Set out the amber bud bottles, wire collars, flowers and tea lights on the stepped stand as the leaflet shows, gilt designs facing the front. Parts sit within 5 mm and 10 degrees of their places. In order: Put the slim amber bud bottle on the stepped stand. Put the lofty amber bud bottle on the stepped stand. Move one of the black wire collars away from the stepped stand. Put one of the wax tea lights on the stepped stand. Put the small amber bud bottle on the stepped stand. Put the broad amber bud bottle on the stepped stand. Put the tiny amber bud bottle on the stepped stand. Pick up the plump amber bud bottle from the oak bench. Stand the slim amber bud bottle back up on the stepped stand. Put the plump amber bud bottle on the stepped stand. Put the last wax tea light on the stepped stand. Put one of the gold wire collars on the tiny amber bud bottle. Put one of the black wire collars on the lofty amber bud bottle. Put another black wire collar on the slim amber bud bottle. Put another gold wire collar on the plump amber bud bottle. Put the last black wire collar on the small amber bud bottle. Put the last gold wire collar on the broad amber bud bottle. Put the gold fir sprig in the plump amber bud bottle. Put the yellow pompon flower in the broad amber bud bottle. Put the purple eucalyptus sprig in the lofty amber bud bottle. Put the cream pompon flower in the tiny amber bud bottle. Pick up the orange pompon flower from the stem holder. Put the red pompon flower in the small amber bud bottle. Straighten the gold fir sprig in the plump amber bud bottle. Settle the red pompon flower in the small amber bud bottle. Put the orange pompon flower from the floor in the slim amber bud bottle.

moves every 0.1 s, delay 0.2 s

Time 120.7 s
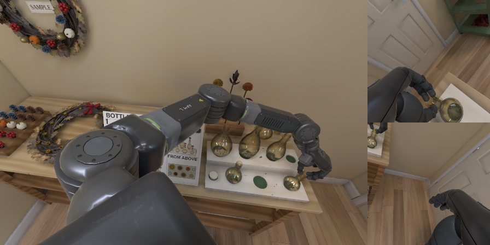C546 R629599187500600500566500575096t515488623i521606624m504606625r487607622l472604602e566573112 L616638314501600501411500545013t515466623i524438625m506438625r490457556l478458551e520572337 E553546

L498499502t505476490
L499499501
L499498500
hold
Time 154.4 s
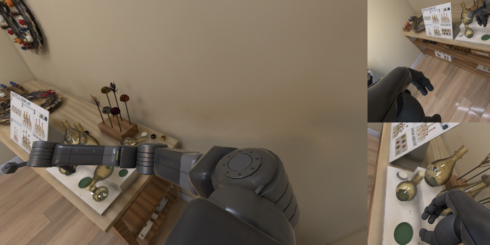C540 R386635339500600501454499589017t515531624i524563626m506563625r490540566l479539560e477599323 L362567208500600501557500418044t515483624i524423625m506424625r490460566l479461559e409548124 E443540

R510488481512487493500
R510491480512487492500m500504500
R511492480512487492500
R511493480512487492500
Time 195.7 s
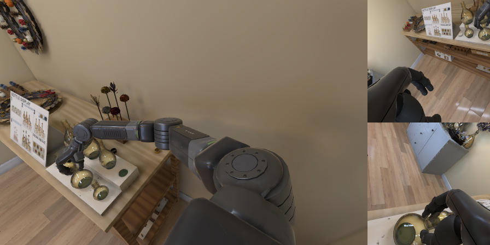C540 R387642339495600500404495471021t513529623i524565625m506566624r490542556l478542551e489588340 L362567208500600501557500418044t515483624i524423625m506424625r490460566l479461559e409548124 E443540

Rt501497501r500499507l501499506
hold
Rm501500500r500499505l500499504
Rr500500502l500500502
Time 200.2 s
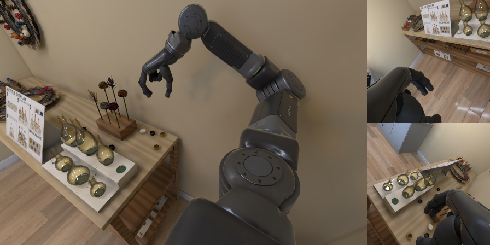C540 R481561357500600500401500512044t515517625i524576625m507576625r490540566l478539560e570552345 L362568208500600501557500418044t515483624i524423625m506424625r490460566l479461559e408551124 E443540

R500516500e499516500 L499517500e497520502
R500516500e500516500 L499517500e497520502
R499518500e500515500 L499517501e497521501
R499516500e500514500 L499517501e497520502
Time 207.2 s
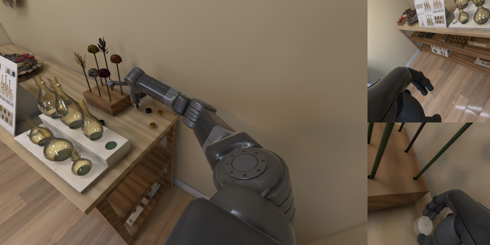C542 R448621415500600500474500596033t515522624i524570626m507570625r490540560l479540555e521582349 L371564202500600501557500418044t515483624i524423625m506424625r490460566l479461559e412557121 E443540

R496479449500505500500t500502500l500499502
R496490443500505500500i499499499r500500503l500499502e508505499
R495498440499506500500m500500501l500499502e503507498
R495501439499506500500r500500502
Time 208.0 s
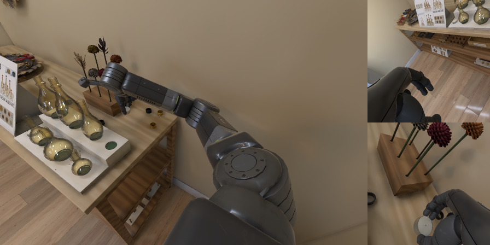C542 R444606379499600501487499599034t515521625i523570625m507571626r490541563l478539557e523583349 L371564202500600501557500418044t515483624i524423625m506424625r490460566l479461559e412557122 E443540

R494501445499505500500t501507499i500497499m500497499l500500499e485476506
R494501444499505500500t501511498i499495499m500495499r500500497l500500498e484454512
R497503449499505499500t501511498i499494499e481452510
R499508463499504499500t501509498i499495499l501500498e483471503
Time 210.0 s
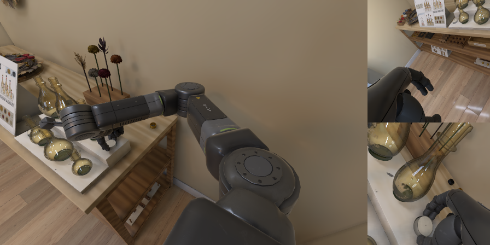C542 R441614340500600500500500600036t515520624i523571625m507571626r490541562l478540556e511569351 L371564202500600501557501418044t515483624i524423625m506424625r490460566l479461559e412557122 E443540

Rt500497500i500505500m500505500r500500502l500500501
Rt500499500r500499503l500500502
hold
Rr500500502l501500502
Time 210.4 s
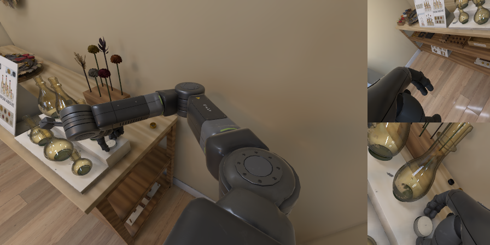C542 R441614340500600500500500600044t515517624i523575626m507576626r490541562l478540556e511569351 L371564202500600501557501418044t515483624i524423625m506424625r490460566l479461559e412557122 E443540

Rr500500502
hold
Rl500499501
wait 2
R501487500t500497500i500504500m499503500e499489501
R502476501e500478503
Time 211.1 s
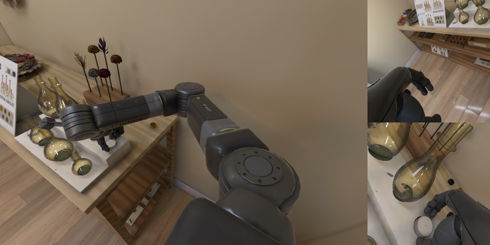C542 R441614340500600500500500600045t515517624i523576626m507577626r490540566l478539559e511569351 L371564202500600501557501418044t515483624i524423625m506424625r490460566l479461559e412557122 E443540

R507469508500501500500t500497500e506469505
R514474518500503500500e515468506
R524489531500506500500e529477507
R532506541500507500500e538492506
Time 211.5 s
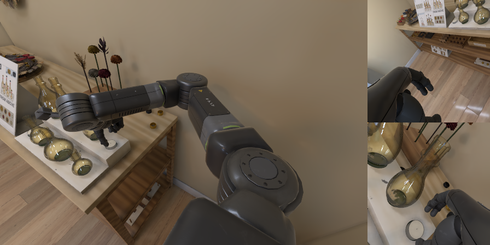C542 R442606342500600500500500600051t515514624i524580626m506580626r490540566l478539559e512562352 L371565202500600501557500418044t515483624i524423625m506424625r490460566l479461559e413557122 E443540

R535517546499508500500e543502505
R535518548499508500500
R535517547500508500500
R535517546501508500500
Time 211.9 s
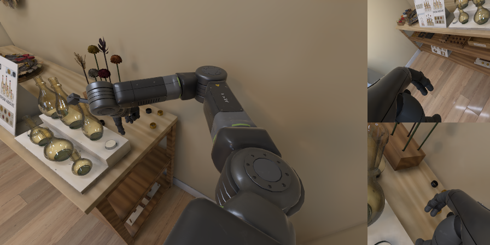C542 R454608358500600499511501599051t515514624i524580626m506580626r490540566l478539559e525556354 L371565202500600501557501418044t515483624i524423625m506424625r490460566l479461559e412557122 E443540

R534517545501508500500
R532517542500507500500
R524517531500505500500
R515517519500503500500
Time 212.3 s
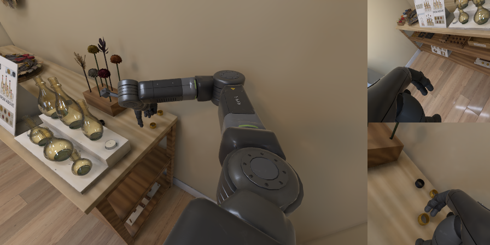C542 R468615376500600500521500598051t515514624i524580626m506580626r490540566l478539559e540559354 L371564202500600501557501418044t515483624i524423625m506424625r490460566l479461559e412557122 E443540

R506511508501502500500
hold
hold
hold
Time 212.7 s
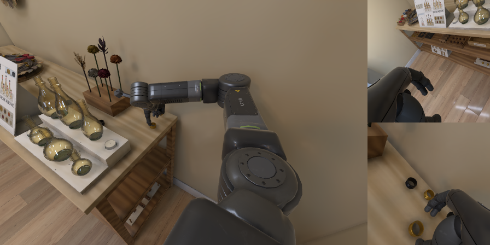C542 R473621384500600500526500597051t515514624i524580626m506580626r490540566l478539559e545560353 L371564202500600501557501418044t515483624i524423625m506424625r490460566l479461559e412557121 E443540

hold
hold
R499499499
hold
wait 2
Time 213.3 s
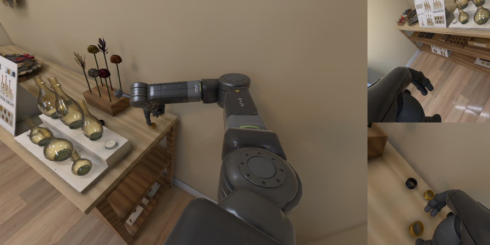C542 R473621383500600500526500597051t515514624i524580626m506580626r490540566l478539559e544560353 L371564202500600501557501418044t515483624i524423625m506424625r490460566l479461559e412557121 E443540

R501507500
R501516500
R501520500
R501517500
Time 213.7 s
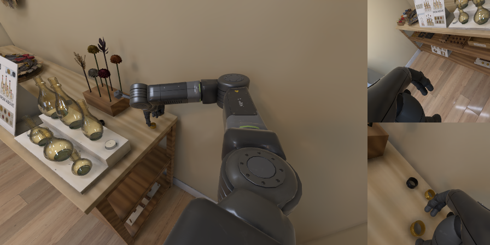C542 R473623384500600500526500597051t515514624i524580626m506580626r490540566l478539559e544561353 L371564202500600501557501418044t515483624i524423625m506424625r490460566l479461559e412557122 E443540

R500510500
hold
R500499500500499500500
R501499500t500504500i500497500m500497500
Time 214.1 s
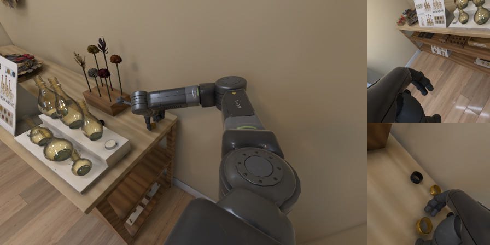C542 R473629383500600500526500597051t515514624i524580626m506580626r490540566l478539559e543563353 L371564202500600501557501418044t515483624i524423625m506424625r490460566l479461559e412557121 E443540

Rt500509500i500492500m500491500
Rt500512500i500488500m500488500
Rt500504500i500498500m500498499
Rt501516496i499493498m500493497r500500498l501501499
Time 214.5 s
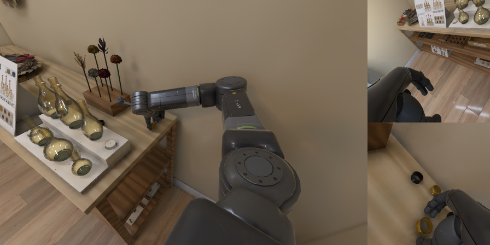C542 R473629384500600500525500597041t515519624i524575626m506574626r490540566l478539559e544563353 L371564202500600501557501418044t515483624i524423625m506424625r490460566l479461559e412557121 E443540

Rt500502500i500496500m500497500r500500501l501500500
Rt500507498i500494499m500495499r499500500
Rt502518495i499489498m500490497r500500498l500500498
Rt504533487i498485495m500485493
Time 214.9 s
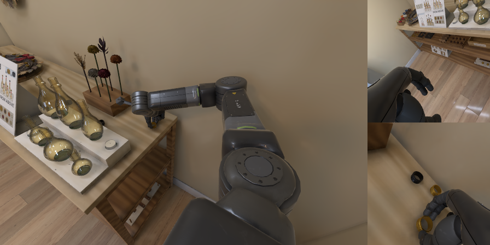C542 R473629384500600500525500597028t515526624i523569625m506569625r490540565l479539559e544563353 L371564202500600501557501418044t515483624i524423625m506424625r490460566l479461559e412557121 E443540

Rt503530489m500487495r500500497l501500497
Ri498484496m500485495r500500497l501501498
Rt502525491i498486496m500487495r500500497l501501498
Rt502521493i499488497m500488496r500500497l500500498
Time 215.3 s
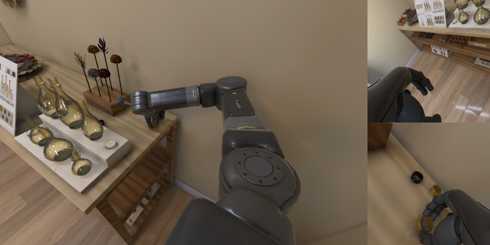C542 R473629384500600500525500597024t515529623i524568625m506568624r490540563l479539556e544563353 L371564202500600501557501418044t515483624i524423625m506424625r490460566l479461559e412557121 E443540

Rt502516496i499491498m500491498r500500497l500500498
R500493499t501509498i499495499m500495499l500500498
R500482499t501505499i499497499m500496499r500501497l500501498
R498472493500498500500t501504499i499498499m500498499l500501498
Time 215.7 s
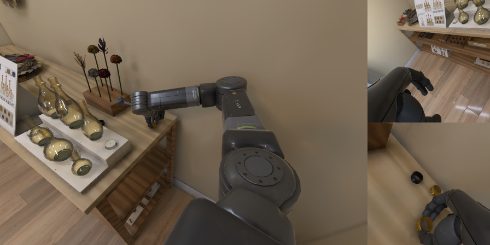C542 R473629384500600500525500597025t515528624i524568625m506568625r490540559l479540554e544563353 L371564202500600501557501418044t515483624i524423625m506424625r490460566l479461559e412557121 E443540

R493467481500493500500t501502499r500502499l500501499
R488469467500488500500t500504499l500500501
R483475456500484500500t500509498i499496500m500496499e497492501
R481481451500482500500t501516496i499494499m500494498e493492502
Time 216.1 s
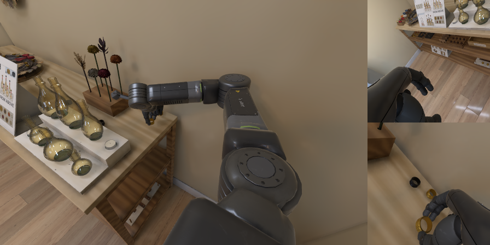C542 R471618379500600500519500598027t516526624i524568625m506568625r490541557l478541552e545561353 L371564202500600501557500418044t515483624i524423625m506424625r490460566l479461559e412557121 E443540

R480483451500481500500t502522494i499490498m499491497l500501499
R479483452499481500500t502519495i499491498r499501499
R476482454499482500500t501516496
R473482456499481500500t501512497i499492498m500492498r499501499l500500499
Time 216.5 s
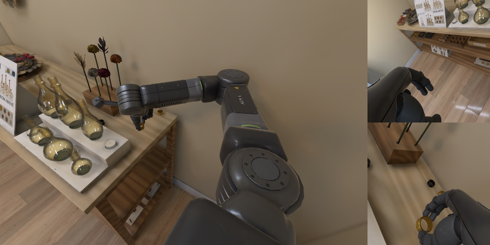C542 R463610359500600501494499600025t516528624i524568625m506568625r490542558l478541552e542558354 L371564202500600501557500418044t515483624i524423625m506424625r490460566l479461559e412557122 E443540

R469482458500481500500t500509498i499494499m501494499
R466483461500481500500t500506499i499496499m501496499r500500499e463493499
R463482463500481500500t500504499i499497499m501497499e462491498
R461482466499482500500t500503499r500499501l501500501e463491497
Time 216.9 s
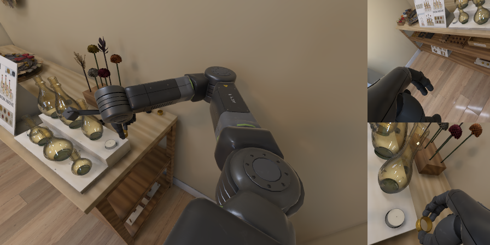C542 R452603341500600500467500595025t516527624i524568626m506567626r489543556l478542551e532557355 L371564202500600501557501418044t515483624i524423625m506424625r490460566l479461559e412557122 E443540

R459483467499482500500t500502499i500498500m500498499r500499503l501499502e462492495
R459483470500482500500i500499500r500499504l501499503
R459483471500482500500t501507499i500498500m500498499
R467488476500485501500t501510498i499497499m500497499r501500500
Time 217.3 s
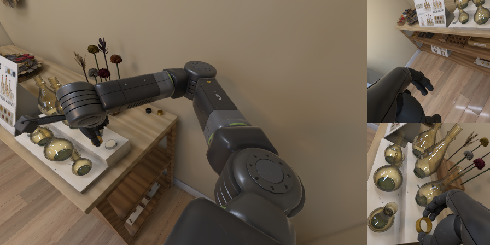C542 R435597327501600500444500583027t515525624i524568625m506567625r490542558l478541553e516553353 L371565202500600501557500418044t515483624i524423625m506424625r490460566l479461559e412557122 E443540

R478498483500489501500t501512498i499496499m500496499r500501498l500501498
R489504492t501510498
R497504497t501508498r499501497
Rt501506498i500496499l500500499
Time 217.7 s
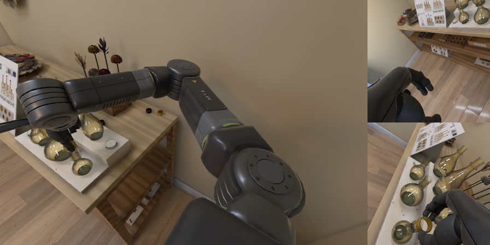C542 R423594319501600500430500571026t516527624i524568625m506568625r490542559l478541553e504552350 L371565202500600501557501418044t515483624i524423625m506424625r490460566l479461559e413557122 E443540

Rt500504499i500497500m500497499r500500499
R502499501500499500500r500499501l501500501
Rt500507499m500497499
Rt500506499i499497499r500500501
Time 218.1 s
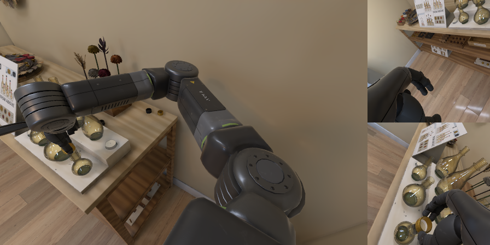C542 R422594318500600500429500571026t516526624i524568626m506567625r490543557l478541552e502553349 L371565202500600501557501418044t515483624i524423625m506424625r490460566l479461559e412557122 E443540

R501499500t501505499
Rt500503499i499498499m500498499r500500501l500499501
R501502501t500502499r500499502l500499502
R501508502t500504499
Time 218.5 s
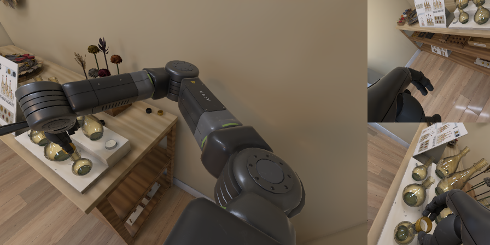C542 R422594318500600500429500570027t516526624i524568626m506567625r490542558l479541553e503553350 L371565202500600501557501418044t515483624i524423625m506424625r490460566l479461559e412557122 E443540

R501513502t501509498i500497499m500497499r500500501
R502514501t501515497i499495499m500495498r500501499l501500499
R502514500t501518495i499493498m500492497r500501498l500501498
R502513500i499492498r500501497e502504501
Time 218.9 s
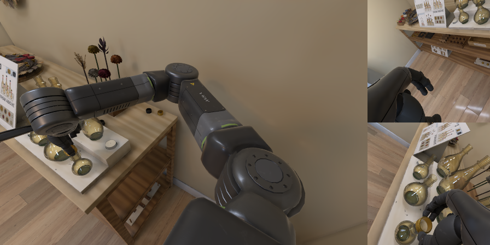C542 R422598319501600500429500570026t516526624i524568625m506567625r490541560l478540555e503554350 L371565202500600501557501418044t515483624i524423625m506424625r490460566l479461559e412557122 E443540

R501510500t500508498i500496499m500496499r500500499
R501505501t500499500i500499500m500499500r500499502l500499501
Rt500498500i500501500m500501500r500500502l500500501
Rt500498500i500502500m500502500r500500502l500500501
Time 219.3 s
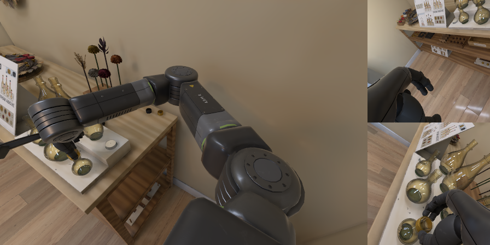C542 R422603319500600500429500570026t516527624i524568625m507567625r490542558l478541553e503556350 L371565202500600501557501418044t515483624i524423625m506424625r490460566l479461559e412557122 E443540

Rt500498500i500503500m500503500l500500501
Rt500497500i500503500m500503500
Rt500494500i500506500m500507500r500500502l500500502
hold
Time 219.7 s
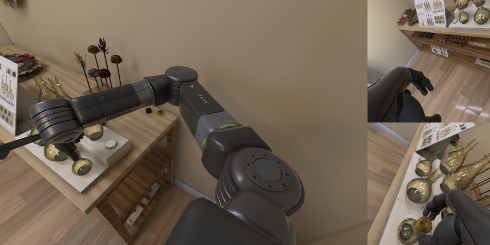C542 R422604319500600500429500570031t516524624i524570625m507570625r490542560l478541554e503557350 L371565202500600501557501418044t515483624i524423625m506424625r490460566l479461559e412557122 E443540

Rt499496500r500500502
Rr500500502l500500502
Rr500500502
Rt500499500r500500502
Rl501500501
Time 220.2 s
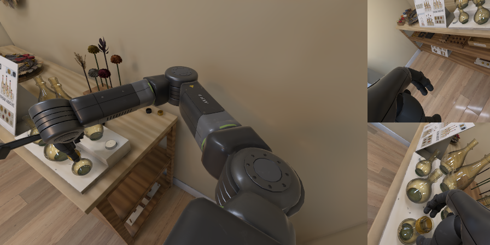C542 R422604319500600500429500570043t515518624i524576625m507576625r490542563l478541557e503557350 L371565202500600501557501418044t515483624i524423625m506424625r490460566l479461559e412557122 E443540

Rr500498502l501498502
Rr500499501l501499501
Rr500499501
Rr500500501l501500501
hold
R502499501
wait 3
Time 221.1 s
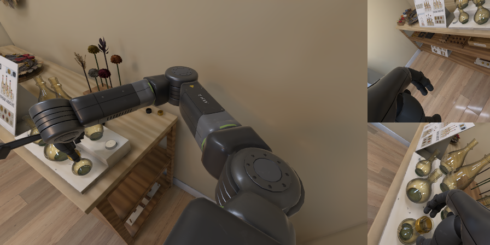C542 R422604319500600500429500570043t515518624i524576625m507576625r490541566l479539560e503557350 L371565202500600501557501418044t515483624i524423625m506424625r490460566l479461559e413557122 E443540

R502489500t500496500i500504500m500504500
R502477501
R501465503
R499460508
R497458520e506479501
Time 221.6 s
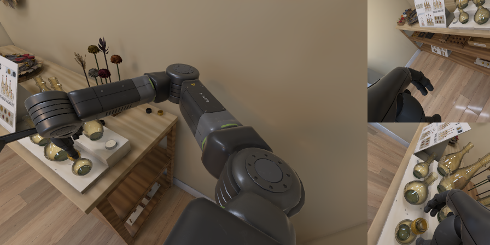C542 R423598319500600500429500570050t515515624i524579625m507580625r490541566l479539560e504555350 L371565202500600501557501418044t515483624i524423625m506424625r490460566l479461559e413557122 E443540

R495459532
R495461539
R494462541
R494465543
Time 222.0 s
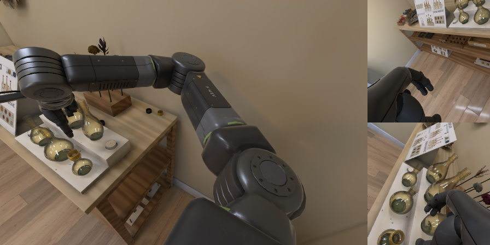C542 R421582329501600500429500570051t515514624i524580625m507580625r490541566l479539560e506547350 L371565202500600501557501418044t515483624i524423625m506424625r490460566l479461559e412557122 E443540

R493469545500500501500
R492475548
R492482551
R492493552e498497499
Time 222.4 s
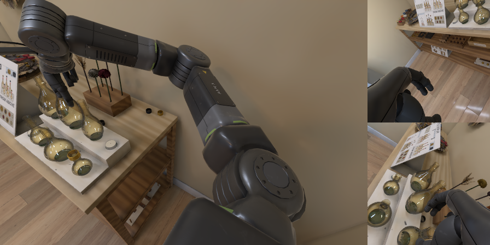C542 R417568346500600500429500570051t515514624i524580625m507580625r490541566l479539560e508543351 L371565202500600501557501418044t515483624i524423625m506424625r490460566l479461559e412557122 E443540

R492504552
R492517550
R493529543
R495540535
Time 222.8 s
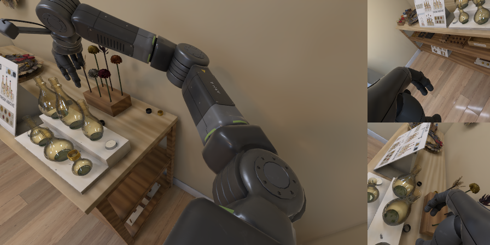C542 R414567367500600499429501570051t515514624i524580625m507580625r490541566l479539560e507542350 L371565202500600501557501418044t515483624i524423625m506424625r490460566l479461559e412557122 E443540

R496547525
R498553517e502522502
R499554511e503522502
R500553506e503522501
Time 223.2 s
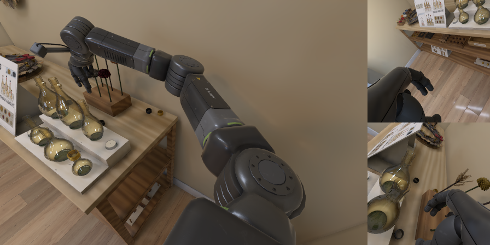C542 R411583381500600500429500570051t515514624i524580625m507580625r490541566l479539560e505549350 L371565202500600501557500418044t515483624i524423625m506424625r490460566l479461559e413557121 E443540

R501555503e503525500
R501553501e502524499
R501551500e501521498
R501540500
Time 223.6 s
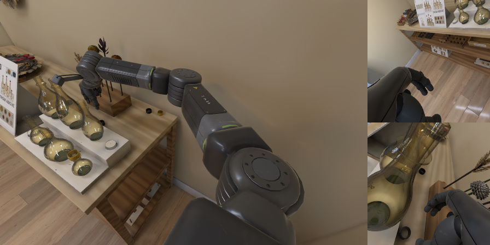C542 R411606383500600500429500570051t515514624i524580625m507580625r490541566l479539560e506558350 L371565202500600501557501418044t515483624i524423625m506424625r490460566l479461559e413557121 E443540

R501527500
R501513499
R501504499
hold
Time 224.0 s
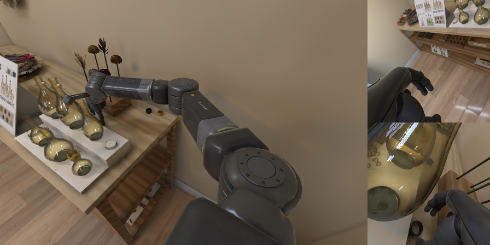C542 R411621383500600500429500570051t515514624i524580625m507580625r490541566l479539560e506565350 L371565202500600501557500418044t515483624i524423625m506424625r490460566l479461559e413557121 E443540

hold
R500507500
R500515499
R500519499
R500516500
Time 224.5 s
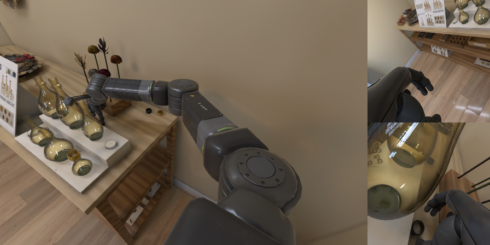C542 R411622383500600500429500570051t515514624i524580625m507580625r490541566l479539560e506566350 L371565202500600501557501418044t515483624i524423625m506424625r490460566l479461559e413557121 E443540

R501510500
hold
hold
Rt500504500i500497500m500497500
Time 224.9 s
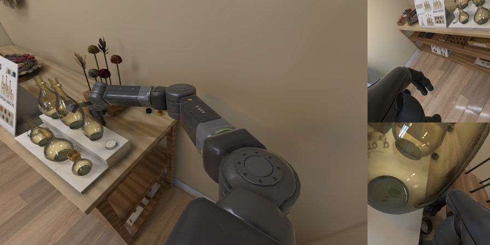C542 R410629383500600500429500570051t515514624i524580625m507580625r490541566l479539560e505570349 L371565202500600501557500418044t515483624i524423625m506424625r490460566l479461559e413557121 E443540

Rt500509500i500491500m500492500
Rt500512500i500488500m500488500
Rt500504500i499498500m500498500
Rt501516497i499494499m499493498r500500498l500500498
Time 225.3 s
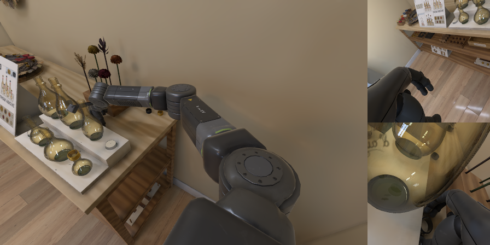C542 R410629383500600500429500570041t515519624i524574625m507575625r490541566l479539560e505570349 L371565202500600501557501418044t515483624i524423625m506424625r490460566l479461559e413557121 E443540

Rt500501500i500497500m500497500r500499500l500499500
Rt500501501i500496500
Rt500507499i499495499m500496499r500500499l500499500
Rt502524492i498490497m499491496r500500497l500500498
